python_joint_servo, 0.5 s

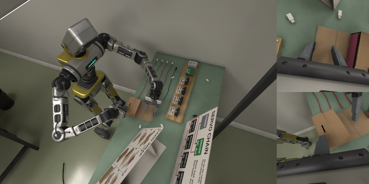R joints 39 52 -44 116 -86 65 -41, 395 -93 61, 6 74 -67, 100 -7 1, 0. L joints 70 12 -69 60 -93 73 -39, 554 -25 23, 2 -50 -87, -99 -15 7, 52. Torso joints 430. Base. Camera 788 -470 1015, -33 46 -83, 87 49 -7
right.servo_j([0.684, 0.902, -0.773, 2.022, -1.509, 1.138, -0.707])
right.gripper.move(0.000)
left.servo_j([1.229, 0.204, -1.207, 1.043, -1.631, 1.268, -0.682])
left.gripper.move(0.052)
torso.move(0.430)
base.move(0.000, 0.000, 0.000)

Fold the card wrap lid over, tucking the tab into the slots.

right.servo_j([0.683, 0.896, -0.787, 2.012, -1.522, 1.147, -0.706])
left.servo_j([1.218, 0.211, -1.214, 1.066, -1.639, 1.257, -0.668])
